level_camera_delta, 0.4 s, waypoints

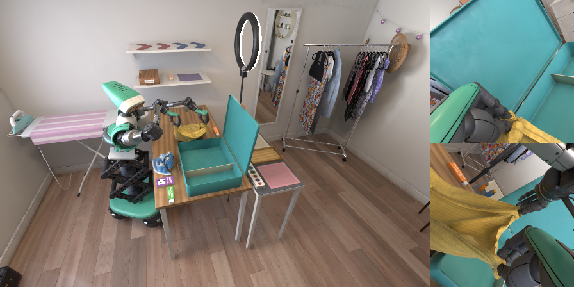R -293 817 1390, 19 94 -29, 93 -7 36, 0, tips 11 44 121, 22 53 125, 2 52 128, -13 47 121, -27 49 109. L -65 815 1439, 24 97 -5, -95 24 20, 0, tips 15 -41 124, 23 -54 127, 2 -50 125, -13 -47 121, -28 -49 109. Base. Camera 1895, 1 58 82, 100 -2 0

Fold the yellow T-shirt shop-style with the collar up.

R500498499500500500500t509530483i498482490m504482490r500500500l500500500 L500499499500501499501t505460477i495527488m504511494r500500501l500499500 B500500500
